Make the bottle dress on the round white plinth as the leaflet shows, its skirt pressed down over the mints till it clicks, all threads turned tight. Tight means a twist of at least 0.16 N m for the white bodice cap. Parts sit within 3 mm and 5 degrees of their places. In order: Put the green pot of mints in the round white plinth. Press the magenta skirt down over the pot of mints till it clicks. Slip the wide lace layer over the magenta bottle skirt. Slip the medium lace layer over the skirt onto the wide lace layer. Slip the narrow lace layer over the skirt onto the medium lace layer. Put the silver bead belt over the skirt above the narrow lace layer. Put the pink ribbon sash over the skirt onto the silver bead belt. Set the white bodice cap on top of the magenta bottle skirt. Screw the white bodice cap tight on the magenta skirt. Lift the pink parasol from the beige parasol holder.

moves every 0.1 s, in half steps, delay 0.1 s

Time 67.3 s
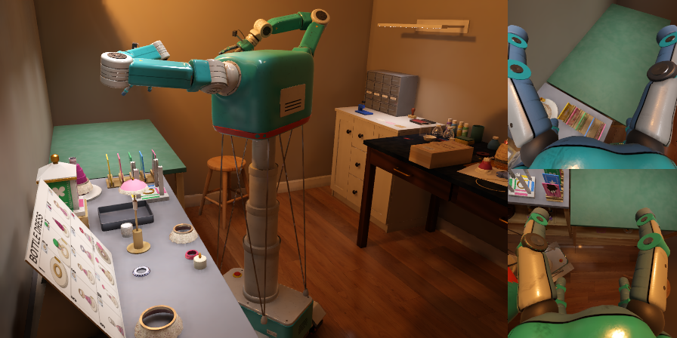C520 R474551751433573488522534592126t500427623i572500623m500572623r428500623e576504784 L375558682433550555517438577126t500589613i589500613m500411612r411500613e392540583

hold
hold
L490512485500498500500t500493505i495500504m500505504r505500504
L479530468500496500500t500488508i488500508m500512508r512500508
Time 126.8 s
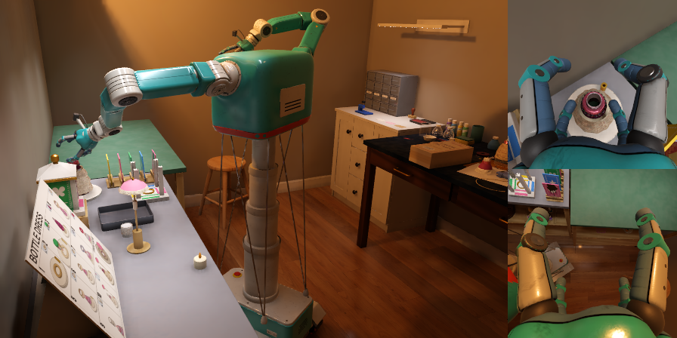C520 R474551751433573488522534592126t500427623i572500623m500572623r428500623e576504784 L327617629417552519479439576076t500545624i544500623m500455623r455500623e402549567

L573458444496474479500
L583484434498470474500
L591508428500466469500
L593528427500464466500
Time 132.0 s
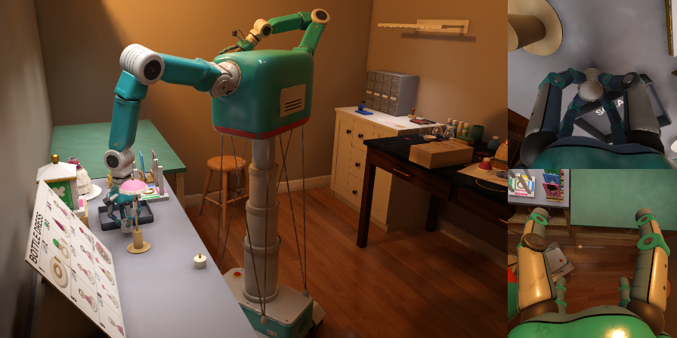C520 R474551751433573488522534592126t500427623i572500623m500572623r428500623e576504784 L396653553498600501415499447027t500519622i520500622m500479623r480500622e420532552

L468422530502466499500
L459422542500442500500e527462500
L452428552500422500500
L452438554500410500500
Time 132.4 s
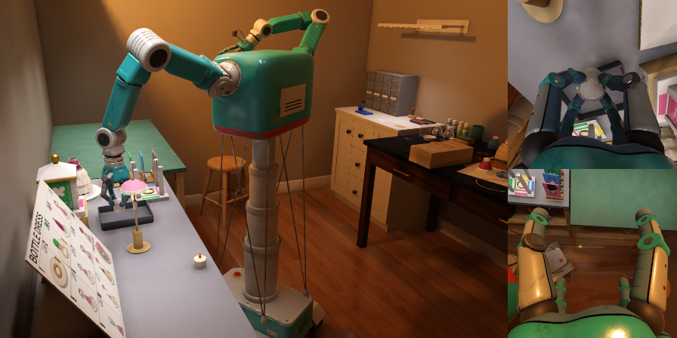C520 R474551751433573489522534592126t500427623i572500623m500572623r428500623e576504784 L389637560498600501436499423027t500519623i520500622m500479623r480500622e426522552

L456450554499404498500
L457460556500402500500
L457464556500402500500
L458468553500402500500
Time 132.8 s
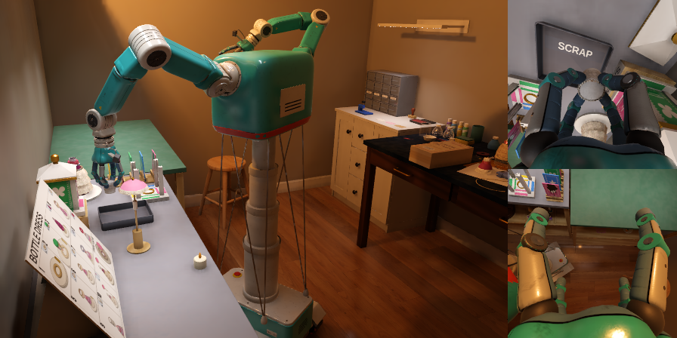C520 R474551751433573489522534592126t500427623i572500623m500572623r428500623e576504784 L379627571499600500501501400027t500519623i520500622m500479623r480500622e426520553

L456470554500402500500
L454474555501402502500
L454474555501402502500
L454476555500402500500
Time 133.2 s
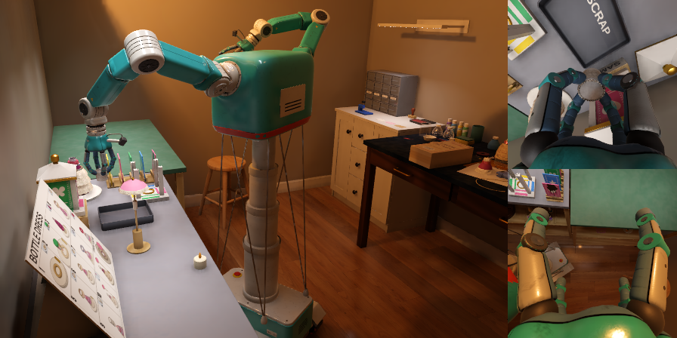C520 R474551751433573488522534592126t500427623i572500623m500572623r428500623e576504784 L370621583499600501567501425027t500519623i520500622m500479623r480500622e422524554

L452478556500402500500
L451482557500402500500
L446482557500402500500
L446484557498402501500e452534534
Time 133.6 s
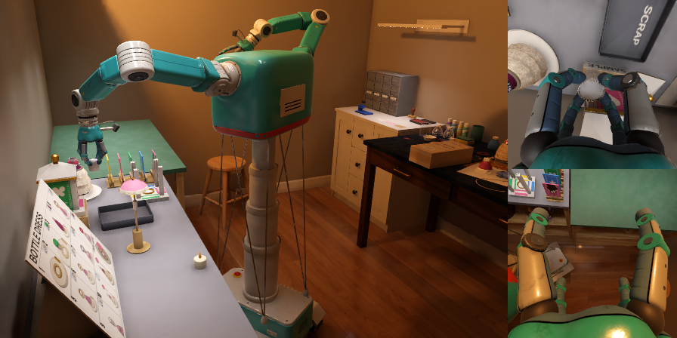C520 R474551751433573488522534592126t500427623i572500623m500572623r428500623e576504784 L360617595499600501599501488027t500519623i520500622m500479623r480500622e415531557

L446488557498402501500
L447490559499402503500
L448492556501402502500
L449494553501402502500
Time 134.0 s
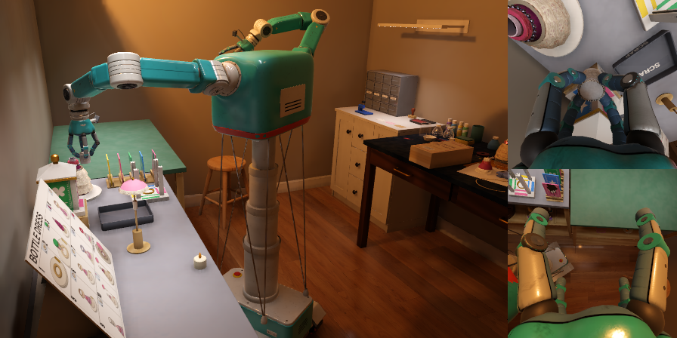C520 R474551751433573488522534592126t500427623i572500623m500572623r428500623e576504784 L348615608499600501583500557027t500519623i520500622m500479623r480500622e404538565

L451496553500402500500
L452498552500402500500
L454500551498402501500e467520558
L458502549498404501500e468518559
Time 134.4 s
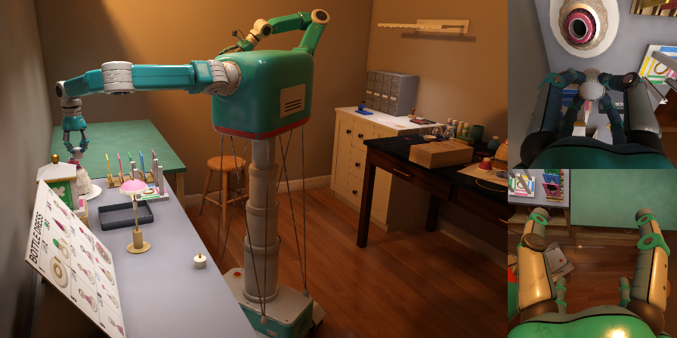C520 R474551751433573488522534592126t500427623i572500623m500572623r428500623e577504784 L337614619500600501524499597027t500519623i520500622m500479623r480500622e396545576

L460504545499406503500e473516557
L466506538501414502500e477514552
L473506530501428502500
L485502519500458500500
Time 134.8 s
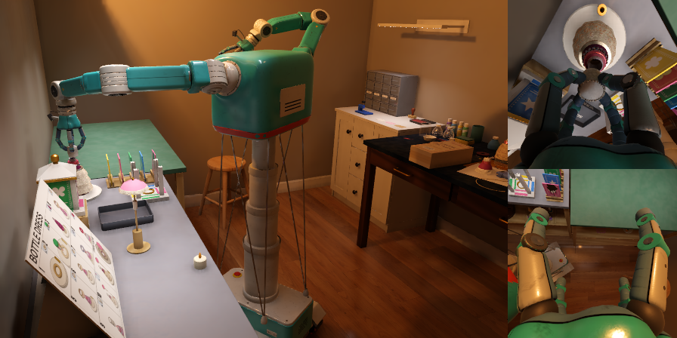C520 R474551751433573488522534592126t500427623i572500623m500572623r428500623e576504784 L328616629499600501455498589027t500519623i520500622m500479623r480500622e389549590

hold
hold
hold
hold
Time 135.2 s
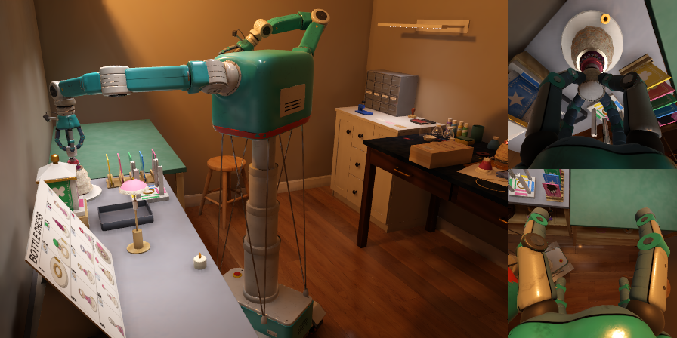C520 R474551751433573488522534592126t500427623i572500623m500572623r428500623e576504784 L327616630499600501449499586027t500519623i520500622m500479623r480500622e388549592

L499504498
L497510499501500502500
L500510500
L500506500
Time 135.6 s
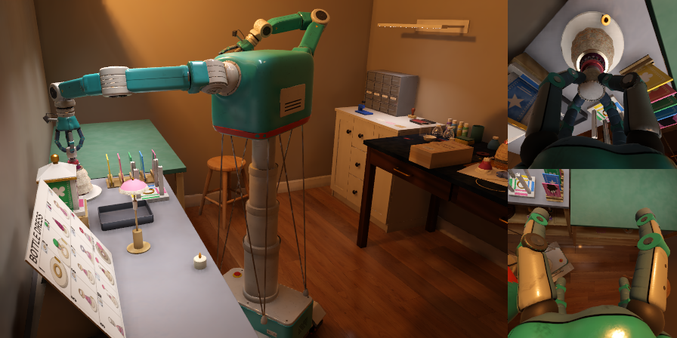C520 R474551751433573488522534592126t500427623i572500623m500572623r428500623e576504784 L327618630499600501449498586027t500519623i520500622m500479623r480500622e388550592

L500504500
L502506499
L502508499
L502506499
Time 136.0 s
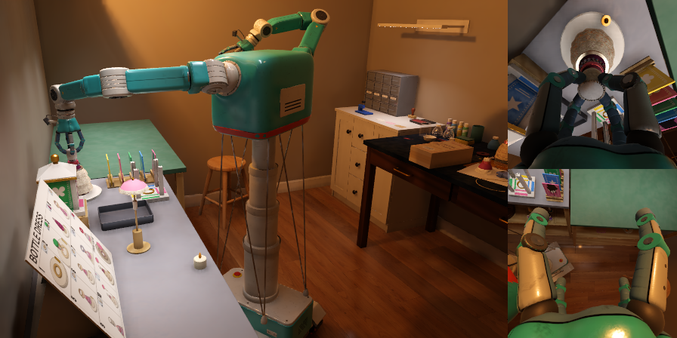C520 R474551751433573488522534592126t500427623i572500623m500572623r428500623e576504784 L327619630499600502449498586027t500519623i520500622m500479623r480500622e388551592

L502506499
L502504499500506500500
L503504496499544498500
L503504496499586498500
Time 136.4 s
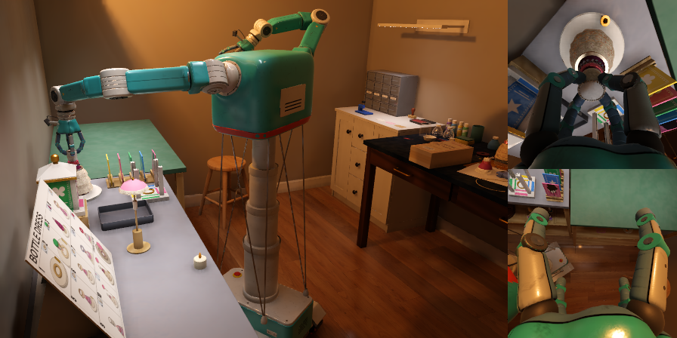C520 R474551751433573488521534592126t500427623i572500623m500572623r428500623e576504784 L327620631498600502454498589027t500519623i520500622m500479623r480500622e388552593

L503504496499606498500
L503504496499610498500
L503504496500610500500
L503502496500610500500e501498497
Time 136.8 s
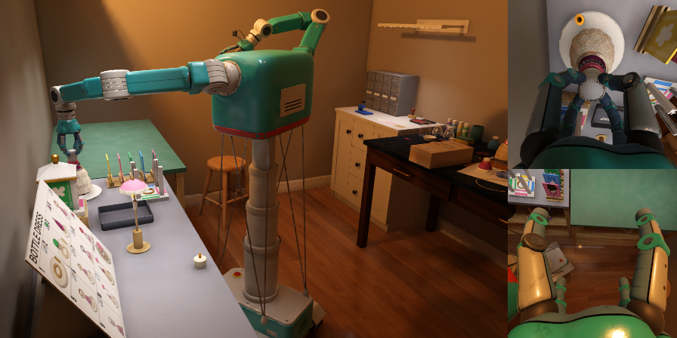C520 R474551751433573488521534592126t500427623i572500623m500572623r428500623e576504784 L327620631499600501527499596027t500519623i520500622m500479623r480500622e388553593

L501502497499612498500
L501502497499612498500
L501502497500610500500
L501502497500610500500
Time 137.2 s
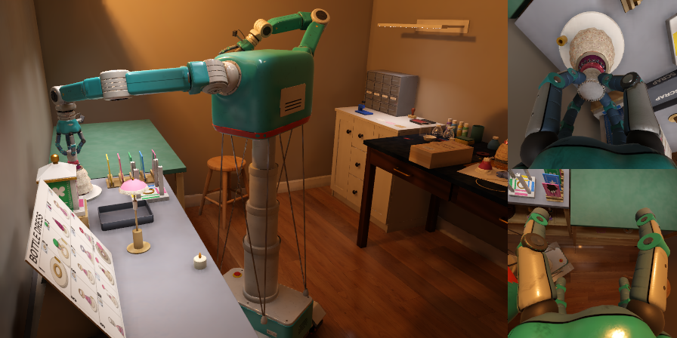C520 R474551751433573488521534592126t500427623i572500623m500572623r428500623e576504784 L327620630499600501588500547027t500519623i520500622m500479623r480500622e388553593

L501502497500612500500e498498501
L501502497499612498500
L501502497500610500500
L501502497500610500500t500474483i465500475m501536474r534500477
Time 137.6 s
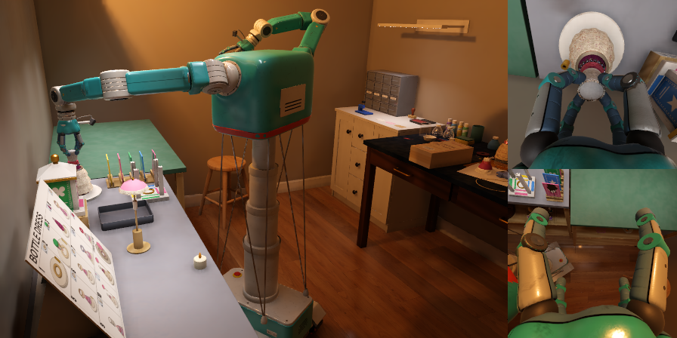C520 R474551751433573488522534592126t500427623i572500623m500572623r428500623e576504784 L327621630499600501595501469027t500519623i520500622m500479623r480500622e388553592

L501502497500612500500
L499502498499612498500
L499502498499610498500e500498504
L502502499500610500500
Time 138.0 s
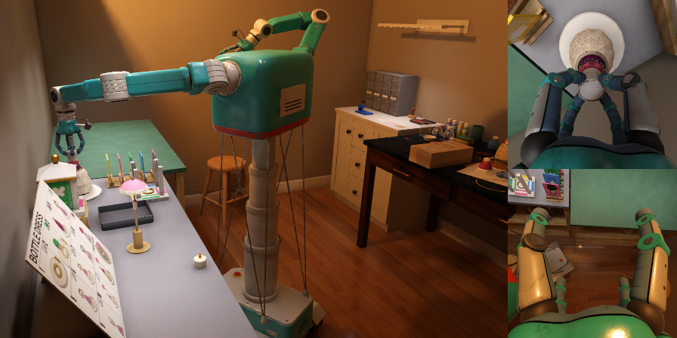C520 R474551751433573488521534592126t500427623i572500623m500572623r428500623e576504784 L327621630499600501543501410027t500519622i520500622m500479623r480500622e388554592

L502502499500612500500
L502502499500612500500
L502502499500610500500
L502502499499610498500
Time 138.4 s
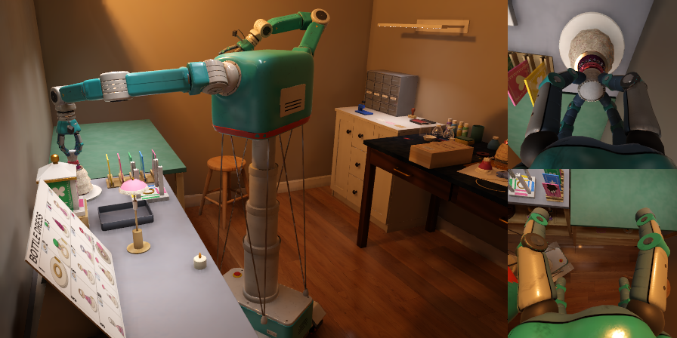C520 R474551751433573488521534592126t500427623i572500623m500572623r428500623e576504784 L327621630499600501465500406027t500519622i520500622m500479623r480500622e388554592

L502502499499612498500
L502502499502612499500e498500501
L502502499502610499500
L502502499500610500500
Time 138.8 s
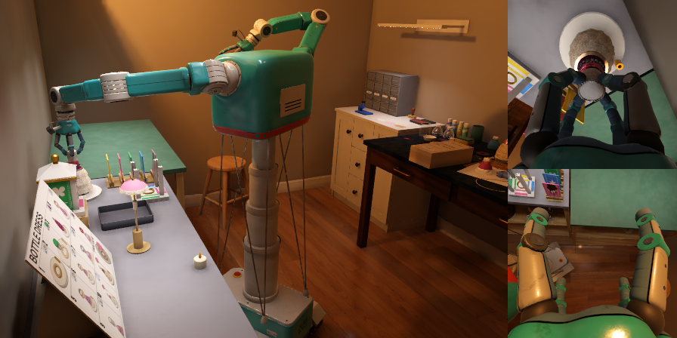C520 R474551751433573488522534592126t500427623i572500623m500572623r428500623e576504784 L327621630499600501405499470027t500519622i520500622m500479623r480500622e388554593

L502502499500612500500
L504502498499604498500
L504502498499566498500
L504502498500526500500
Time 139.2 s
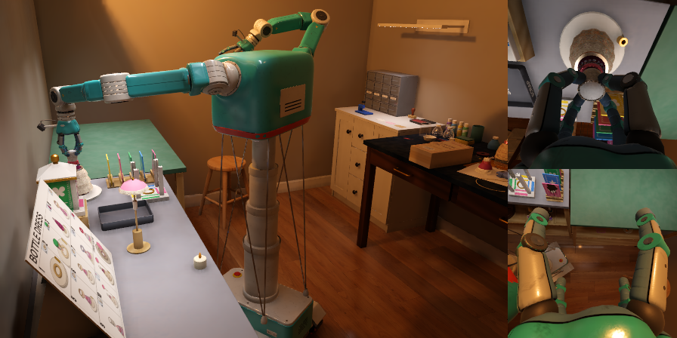C520 R474551751433573488521534592126t500427623i572500623m500572623r428500623e576504784 L327621630499600501406499534027t500519622i520500622m500479623r480500622e388555593

hold
hold
L501500497t500480488i472500483m501529482r527500484
L501498497t500493497i489500496m500511496r510500496
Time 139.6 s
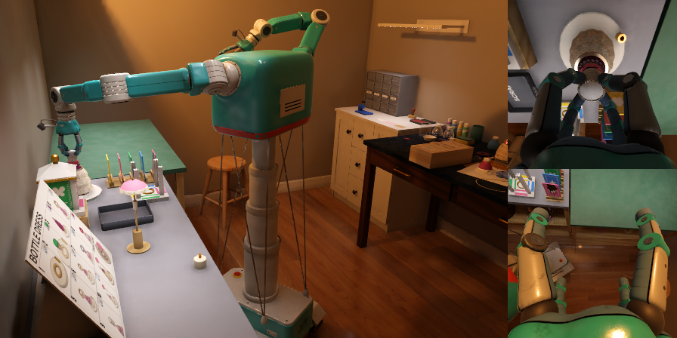C520 R474551751433573488521534592126t500427623i572500623m500572623r428500623e576504784 L327621630498600501408498538027t500519622i520500622m500479623r480500622e389555592

Lt500501500i501500500m500499500r499500500
L504496498500492500500t500502500i502500500m500498500r498500500
L504496498500456500500t500503500i503500500m500497500r498500500e501492497
L504498498500416500500t500503500i503500500m500497500r497500500
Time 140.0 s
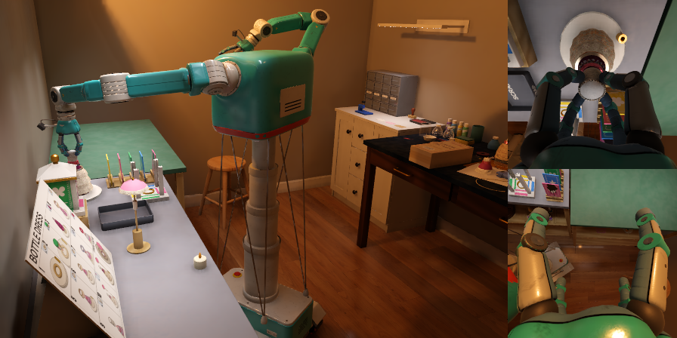C520 R474551751433573488522534592126t500427623i572500623m500572623r428500623e576504784 L327621630499600501406498533032t500522623i523500623m500476623r477500623e389555592

L501496497500394500500t500507500i507500500m500495500r493500500
L501496497500390500500i506500500m500495500r494500500
L500496500500390500500i504500500e499494503
L501498502500390500500
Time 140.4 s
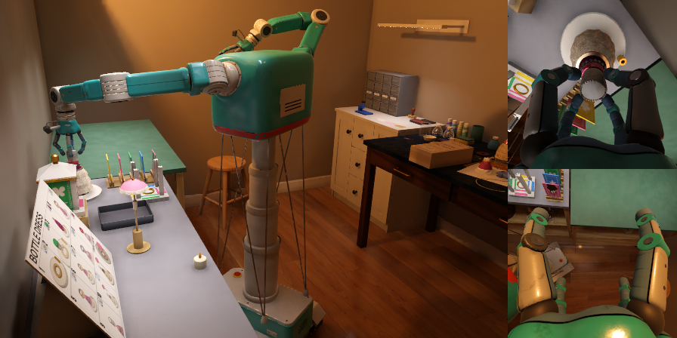C520 R474551751433573488522534592126t500427623i572500623m500572623r428500623e576504784 L327621630499600501409500459044t500529623i529500623m500472623r471500623e389554592

L500496500498390501500
L502498499500392500500
L502498499500392500500
L502498499500390500500
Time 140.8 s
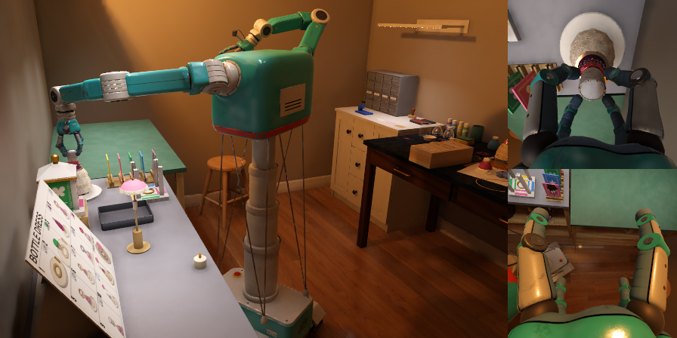C520 R474551751433573488522534592126t500427623i572500623m500572623r428500623e576504784 L327621630499600501467501406046t500530623i529500623m500470623r470500623e388554592

L500498500498390501500e501494502
L500498500498390501500
L502496499500390500500
L502498499500390500500
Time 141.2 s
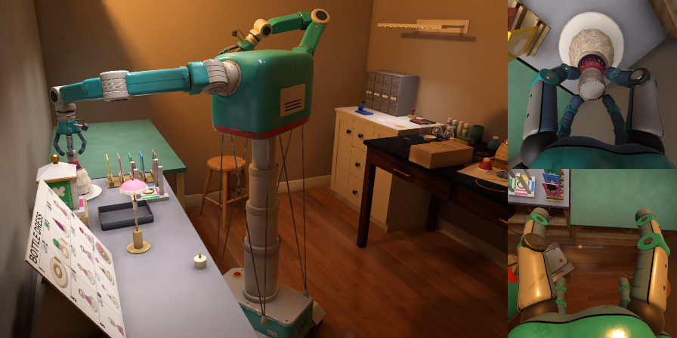C520 R474551751433573488522534592126t500427623i572500623m500572623r428500623e576504784 L327621630499600501545501411046t500530623i529500623m500470623r470500623e388553593

L502498499500390500500
L502498499501390502500e499492498
L502496499499392503500
L500496500498392501500
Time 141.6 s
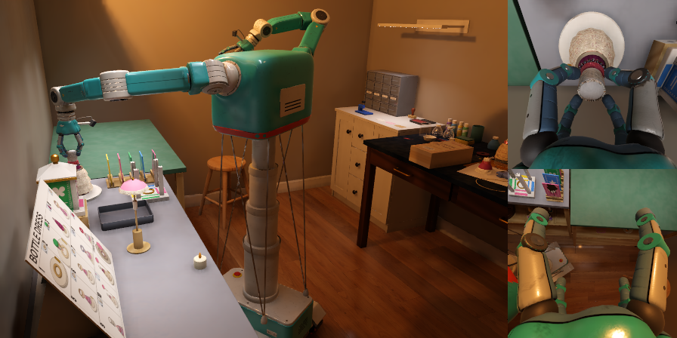C520 R474551751433573488522534592126t500427623i572500623m500572623r428500623e576504784 L327621630499600501596501471046t500530623i529500623m500470623r470500623e388553592

L500498500500390500500
L500498500500390500500
L502496499500390500500
L502496499501390502500
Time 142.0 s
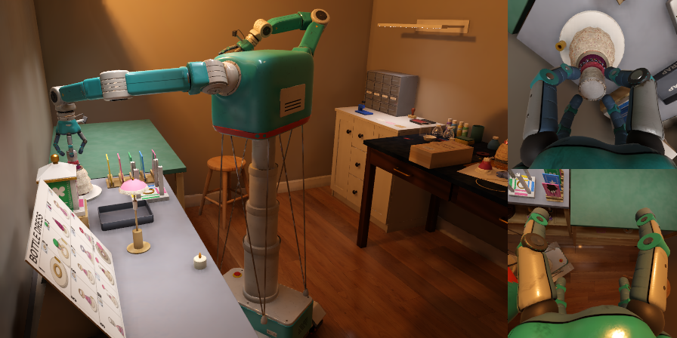C520 R474551751433573488522534592126t500427623i572500623m500572623r428500623e576504784 L327621630499600501587500549046t500530623i529500623m500470623r470500623e388553593

L501498497499390503500e501494497
L501498497500390500500
L500496500500390500500
L502498499500398500500
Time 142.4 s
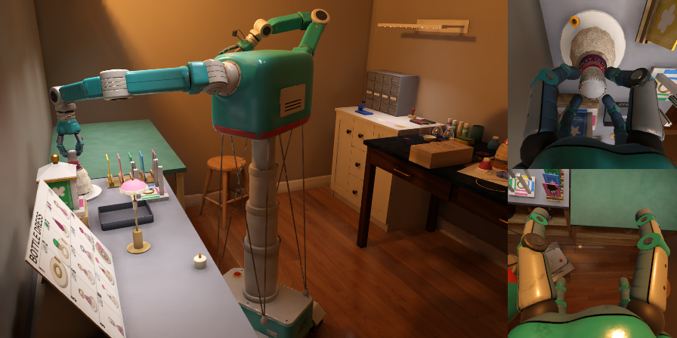C520 R474551751433573488522534592126t500427623i572500623m500572623r428500623e576504784 L327621630499600501524499597046t500530623i529500623m500470623r470500623e388553593

L503498501500436500500
L502496499500476500500
L500496500
hold
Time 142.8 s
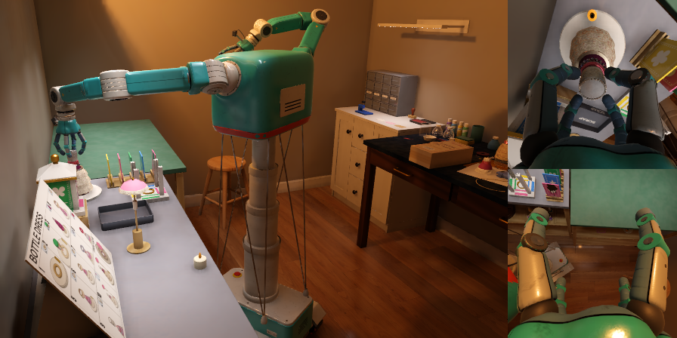C520 R474551751433573488522534592126t500427623i572500623m500572623r428500623e576504784 L327621630499600501486499599046t500530623i529500623m500470623r470500623e388553593

Lt500496500i496500500m500504500r504500500
L502498499t500488500i488500500m500512500r512500500
Lt500492500i493500500m500507500r507500500
Lt500492497i488500496m500512496r512500496
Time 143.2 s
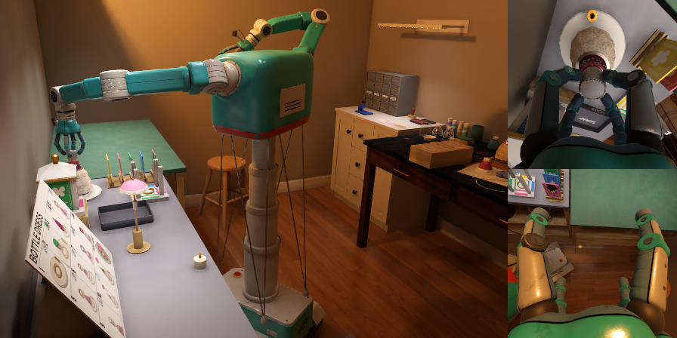C520 R474551751433573488522534592126t500427623i572500623m500572623r428500623e576504784 L327621630499600501486499599032t500522624i523500623m500477623r477500623e388553593

Lt500484492i477500488m500523488r522500488
Lt500476485i466500477m500533478r533500478
L502498499t500481490i473500484m500526485r526500485
L502498499t500483491i476500486m500523487r524500487
L502500499500508500500
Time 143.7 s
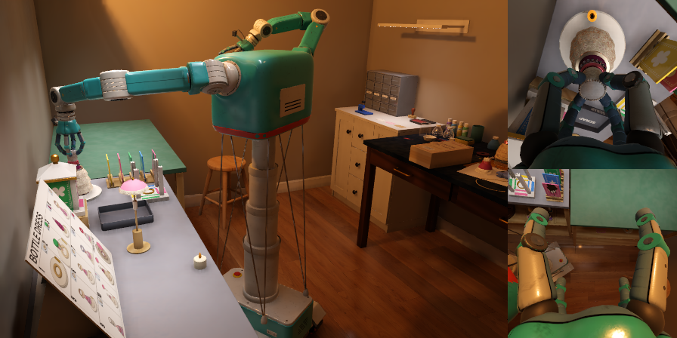C520 R474551751433573488522534592126t500427623i572500623m500572623r428500623e576504784 L327621630499600501486499599027t500521622i521500622m500480622r480500622e388553593

L500502500500544500500e501498502
L499504498500582500500
L499504498500602500500t500480489i472500483m500527484r527500484
L500504500500606500500t500478487i469500480m500530481r530500481
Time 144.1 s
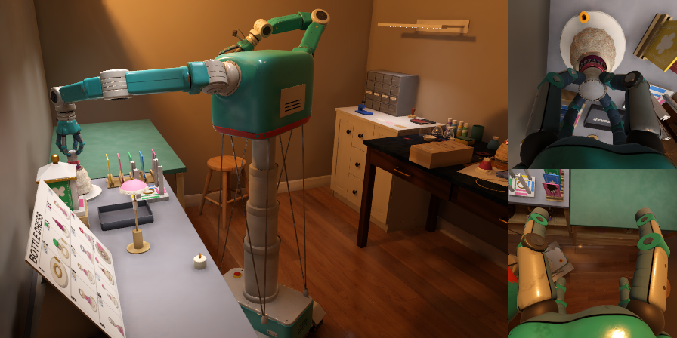C520 R474551751433573488522534592126t500427623i572500623m500572623r428500623e576504784 L327621630499600501516499599028t500521622i521500622m500480622r480500622e388553593

L500504500500606500500t500476485i467500477m500532478r533500478
L500504500500608500500m500532477e497498504
L500504500499608498500
L500502500499608498500
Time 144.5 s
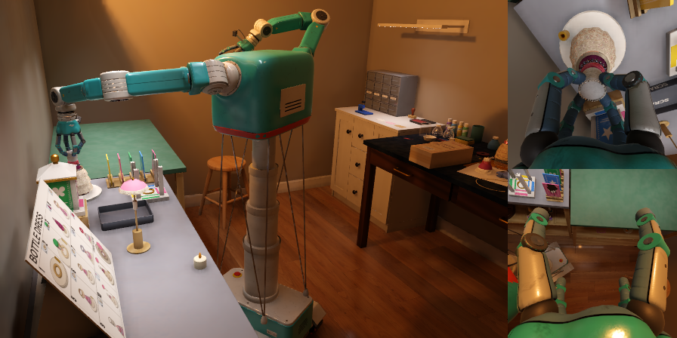C520 R474551751433573488521534592126t500427623i572500623m500572623r428500623e576504784 L327621630499600501581501559027t500520622i520500622m500480622r480500622e388553593

L500502500502608499500
L500502500502608499500
L500502500500606500500
L500502500500606500500
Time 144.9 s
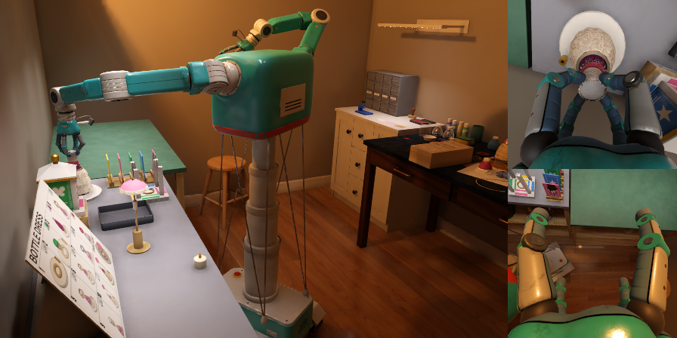C520 R474551751433573488521534592126t500427623i572500623m500572623r428500623e576504784 L327621630499600501599501485027t500521622i520500622m500480622r480500622e388554593

L500504500499608498500e498500505
L500504500499608498500
L501504502500608500500
L503506501502606499500
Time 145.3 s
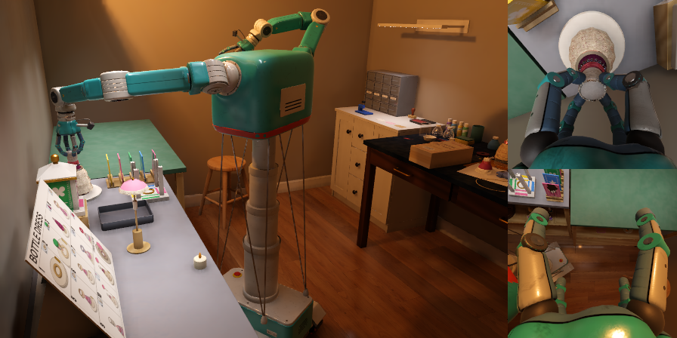C520 R474551751433573488521534592126t500427623i572500623m500572623r428500623e576504784 L327621630499600501560501420027t500521622i520500622m500480621r480500622e388554593

L502506499501606497500
L503508501499608498500
L503508501500608500500e500502500
L502508499500606500500
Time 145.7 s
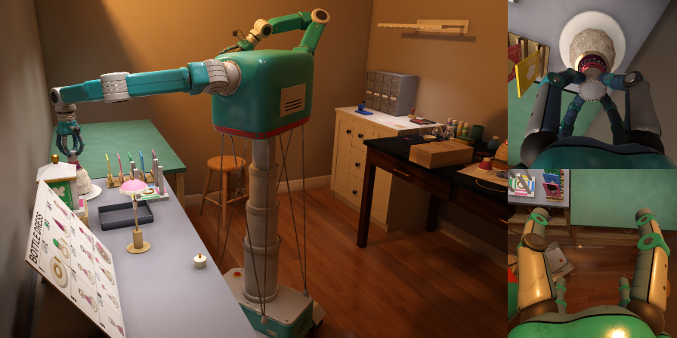C520 R474551751433573488521534592126t500427623i572500623m500572623r428500623e576504784 L327622630499600501477501403027t500521622i520500622m500480621r480500622e388554593

L502508499499592498500i467501477m500532479r532501478
L502508499499578498500
L502508499499570498500i467501477r532501478
L502508499499566498500i467501477r532501478
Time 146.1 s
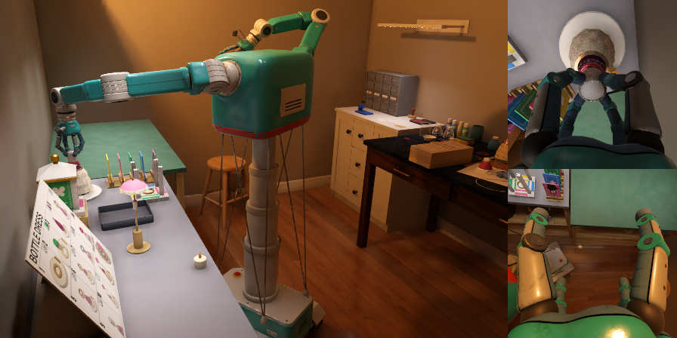C520 R474551751433573488521534592126t500427623i572500623m500572623r428500623e576504784 L327622630499600501428500431027t500521622i520500622m500480621r480500621e388555593

L502508499500542500500i467501477r532501478
L502508499500518500500i467501477r532501478
Li467501477r532501478
Li467501477r532502478
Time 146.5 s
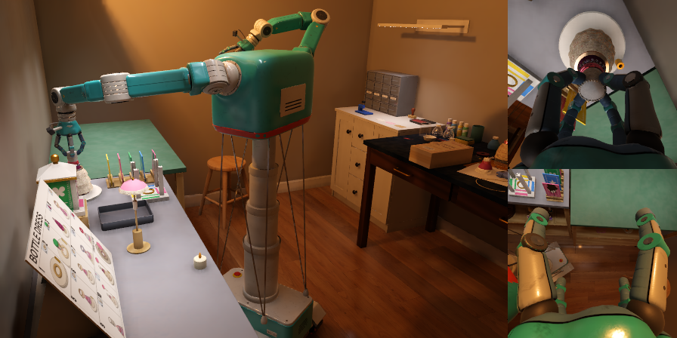C520 R474551751433573488521534592126t500427623i572500623m500572623r428500623e576504784 L327622630498600501411499455027t500521622i520500622m500480622r480500621e388555592

L502506499t500481490i473501484m500525485r526501485
L502502499t500493497i490501496m500510496r510501496
L502500499t500501500i501500500m500499500r499500500
L502496499t500502500i502500500m500498500r498500500
L502496499t500503500i503500500m500498500r497500500
L502494499t500504500i503500500m500497500r497500500
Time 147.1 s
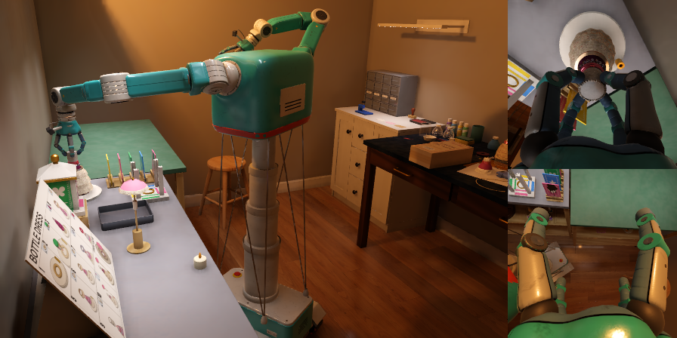C520 R474551751433573488522534592126t500427623i572500623m500572623r428500623e576504784 L327621630499600501411499455032t500523622i523500622m500478622r478500622e389555592

L503492501t500506500i506500500m500493500r493500500
L502476499t500505501i506500501m500493501r494500501
L502460499499502503500e502474490
L504450500493514513500t500502501
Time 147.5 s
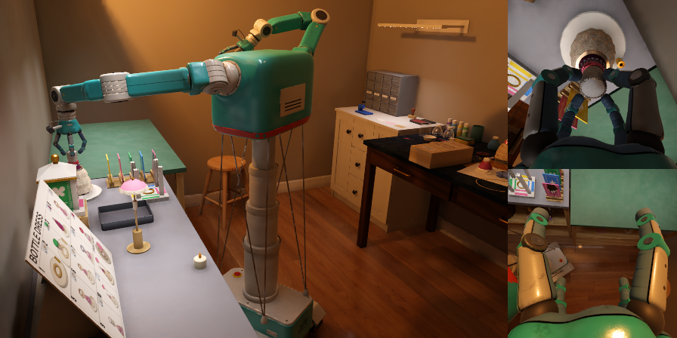C520 R474551751433573488522534592126t500427623i572500623m500572623r428500623e576504784 L327620630499600501410499456043t500529622i528500623m500472622r472500622e389554592

L509446500488530524500t500501500r498500500
L513444500486540534500i501500500r499500500
L519446497488544538500
L525446496492546536500
